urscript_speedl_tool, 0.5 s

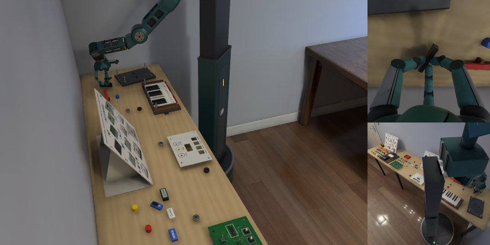R -513 914 1740, -1 100 -9, -9 -9 -99, 10, tips 0 -16 152, 11 6 150, -10 6 150. Base. Camera 954, -2 58 82, 100 3 0

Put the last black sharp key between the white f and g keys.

speedl(in_tool([0.035, 0.085, -0.099, -0.04, -0.20, 0.61]), a=5)
rq_move(255)
set_thumb([0.000, 0.000, 0.000])
set_index([0.000, 0.000, 0.000])
set_middle([0.000, 0.000, 0.000])
set_base([0.000, 0.000, 0.000])
